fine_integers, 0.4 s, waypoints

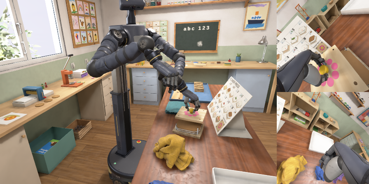R 579 -446 374, 0 -1 -100, 100 0 0, 0, tips 21 44 80, 17 48 125, 6 43 74, -10 40 66, -22 39 60. L 560 -72 121, 2 1 -100, -99 -12 -2, 23, tips 14 -28 124, 23 -65 125, 5 -67 125, -10 -43 56, -22 -41 51. Base. Camera 888 -1099 629, -55 76 -34, 82 57 -5
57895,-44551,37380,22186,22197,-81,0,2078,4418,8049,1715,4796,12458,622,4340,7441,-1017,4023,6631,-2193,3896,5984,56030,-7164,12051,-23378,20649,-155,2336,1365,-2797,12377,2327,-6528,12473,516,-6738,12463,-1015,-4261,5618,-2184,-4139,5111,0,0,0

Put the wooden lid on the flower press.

57785,-44673,37389,22184,22191,-68,0,2073,4411,8041,1693,4779,12474,612,4382,7398,-1042,3961,6699,-2183,3898,5975,56160,-9011,11970,-23420,20711,-124,842,1503,-5289,11486,2149,-5289,12083,522,-5384,11961,-1050,-4209,5599,-2129,-4096,5134,-3,0,-1
